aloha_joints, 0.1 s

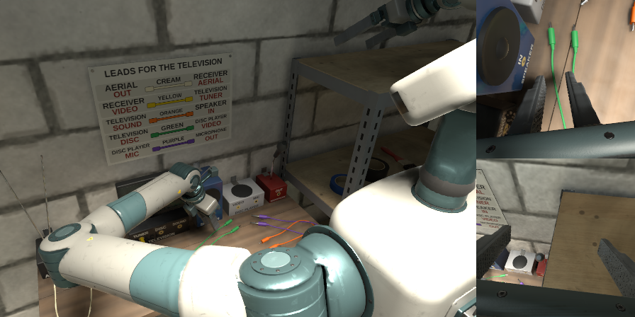R joints 3 126 33 120 105 -53 -127, 551 -330 621, 79 14 -59, 7 -99 -14, 128. L joints 69 37 -82 102 -106 65 -4, 625 83 61, 15 -37 -92, -93 -37 0, 30. Torso joints 811. Base. Camera -127 425 817, 74 -43 -52, -48 -87 3
[1.196, 0.640, -1.429, 1.781, -1.854, 1.138, -0.075, 0.23, 0.046, 2.192, 0.572, 2.097, 1.832, -0.926, -2.223, 1.00, 0.811, 0.000, 0.000, 0.000]

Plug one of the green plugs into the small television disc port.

[1.194, 0.637, -1.431, 1.777, -1.854, 1.136, -0.081, 0.23, 0.046, 2.192, 0.572, 2.097, 1.832, -0.926, -2.223, 1.00, 0.811, 0.000, 0.000, 0.000]
